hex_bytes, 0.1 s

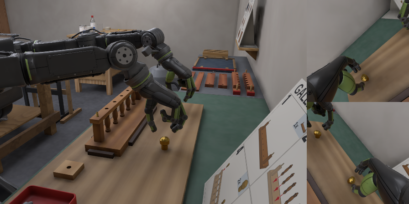R 29 299 602, 1 100 0, 99 -1 12, 37, tips 15 21 124, 24 72 125, 6 74 125, -10 40 66, -21 39 60. L 92 299 845, 1 100 0, -93 1 36, 37, tips 15 -21 124, 24 -73 125, 7 -73 125, -10 -41 66, -21 -40 59. Base. Camera 1243, 0 36 93, 100 0 0

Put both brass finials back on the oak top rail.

7F8805853800800800B278007B880D80B82380D80082580D80080080D80080D8198017FC863800800800B177F383D80D80D7DD80D80A7E780D80080080D80080D80D800800800
